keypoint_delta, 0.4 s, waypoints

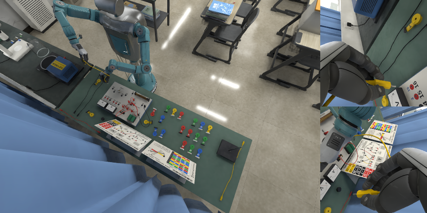R -656 916 785, -28 89 -36, 80 0 -60, 5, tips 15 35 124, 24 55 125, 6 54 125. L -557 1144 737, -11 89 -44, 97 0 -25, 4, tips 15 -39 124, 24 -60 126, 7 -55 124. Base. Camera 1378, -4 92 38, 100 5 0

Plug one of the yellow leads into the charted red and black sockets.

R482610518501500502491500506t501509498i499495498m500497499 L513486500498500501506500499t502490497i499507498m499504499 B500500500
